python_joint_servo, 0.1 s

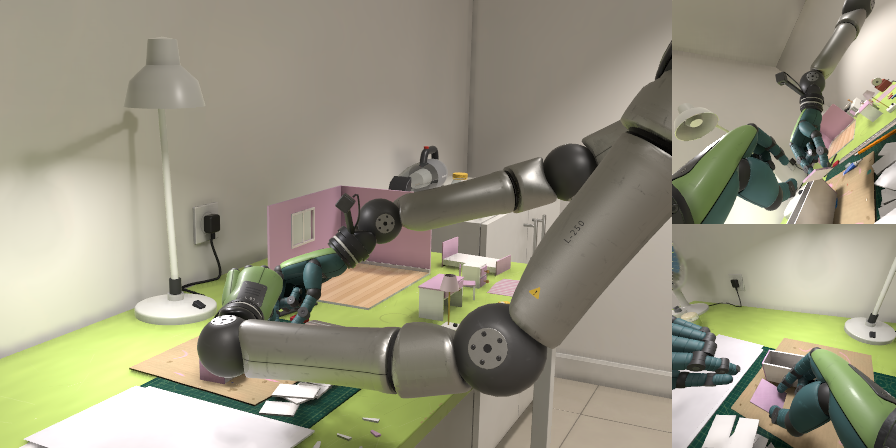R joints 59 6 -76 53 64 -27 48, 666 131 98, -10 63 -77, 99 16 0, 12, tips 15 24 124, 16 59 126, 6 44 67, -10 41 59, -22 41 53. L joints 27 20 -3 57 115 -70 -109, 642 202 137, 52 -66 -54, -11 57 -82, 11, tips 15 -29 124, 15 -65 125, 6 -44 74, -10 -40 66, -21 -39 60. Camera -103 1117 506, 55 -81 -20, -83 -56 0
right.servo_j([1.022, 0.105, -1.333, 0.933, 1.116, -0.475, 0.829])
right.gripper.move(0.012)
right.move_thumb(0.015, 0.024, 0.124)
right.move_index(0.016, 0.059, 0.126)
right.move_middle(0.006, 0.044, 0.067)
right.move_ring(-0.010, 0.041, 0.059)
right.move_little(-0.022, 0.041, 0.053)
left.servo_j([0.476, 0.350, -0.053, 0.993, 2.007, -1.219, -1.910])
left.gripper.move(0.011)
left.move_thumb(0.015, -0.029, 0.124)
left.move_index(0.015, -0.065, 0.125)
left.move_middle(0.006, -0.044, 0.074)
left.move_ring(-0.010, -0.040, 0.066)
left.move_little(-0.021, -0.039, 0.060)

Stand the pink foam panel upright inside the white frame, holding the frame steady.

right.servo_j([1.000, 0.119, -1.299, 0.940, 1.216, -0.432, 0.747])
right.gripper.move(0.000)
right.move_thumb(0.016, 0.032, 0.123)
right.move_index(0.017, 0.052, 0.124)
right.move_ring(-0.010, 0.041, 0.060)
right.move_little(-0.021, 0.040, 0.054)
left.servo_j([0.497, 0.329, -0.060, 0.949, 2.000, -1.222, -1.943])
left.gripper.move(0.010)
left.move_middle(0.006, -0.044, 0.075)
left.move_ring(-0.010, -0.040, 0.067)
left.move_little(-0.021, -0.039, 0.059)
